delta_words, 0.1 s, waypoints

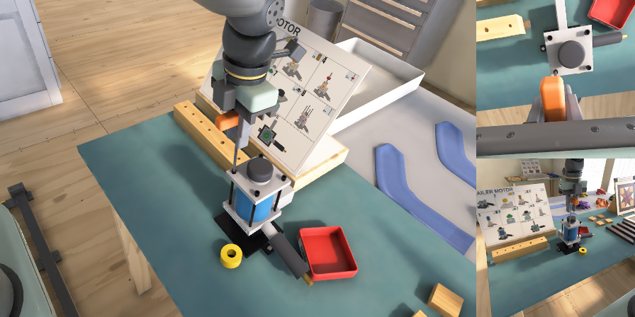R 34 384 436, 0 100 0, 56 0 -83, 19. Camera 1474, 7 71 70, 100 -9 0

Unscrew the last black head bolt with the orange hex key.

R down 1 away 1 ccw 28 close 19
